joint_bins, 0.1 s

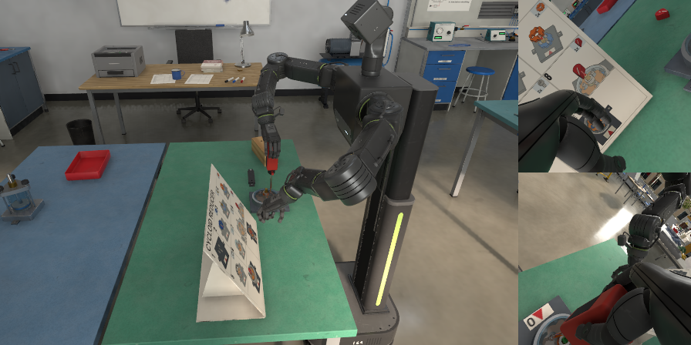R joints 94 46 -106 123 107 -45 -39, 366 -48 222, 1 1 -100, -25 97 0, 35, tips 22 11 104, 16 60 106, 2 58 105, -11 56 101, -23 54 92. L joints 83 59 -127 132 13 -58 94, 397 185 89, 0 0 -100, -98 19 0, 42, tips 12 -12 104, 20 -67 105, 5 -67 105, -8 -34 55, -18 -33 50. Torso joints 797. Base. Camera 520 1141 854, -7 -86 -51, -100 8 0

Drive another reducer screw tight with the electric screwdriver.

127 127 129 127 131 125 122 59 127 128 128 128 128 128 128 128 128 128 127 128 128 128 128 128 128 128 128 128 128 128 134 128 128 128 128 128 128 128 128 128 128 128 128 128 128 128 128 128 128 128
